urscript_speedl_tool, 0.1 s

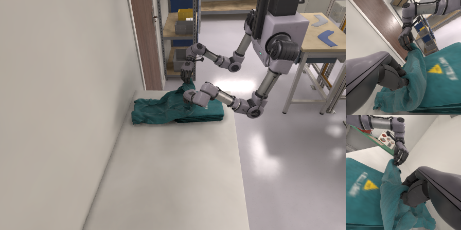R 52 902 1334, -12 93 -36, -29 -38 -88, 0, tips 17 47 120, 22 62 127, 5 58 126, -11 52 123, -29 51 109. L 58 901 1108, -13 93 35, 34 37 -86, 0, tips 14 -39 125, 21 -54 127, 5 -53 127, -11 -48 122, -28 -48 109. Base. Camera 1868, -4 67 74, 100 6 0

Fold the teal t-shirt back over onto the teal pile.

speedl(in_tool([0.000, 0.000, 0.000, 0.00, 0.00, 0.00]), a=5) # right
rq_move(255) # right
set_thumb([0.000, 0.000, 0.000]) # right
set_index([0.000, 0.000, 0.000]) # right
set_middle([0.000, 0.000, 0.000]) # right
set_ring([0.000, 0.000, 0.000]) # right
set_little([0.000, 0.000, 0.000]) # right
speedl(in_tool([0.000, 0.000, 0.000, 0.00, 0.00, 0.00]), a=5) # left
rq_move(255) # left
set_thumb([0.000, 0.000, 0.000]) # left
set_index([0.000, 0.000, 0.000]) # left
set_middle([0.000, 0.000, 0.000]) # left
set_ring([0.000, 0.000, 0.000]) # left
set_little([0.000, 0.000, 0.000]) # left
set_base([-0.264, 0.000, 0.00])
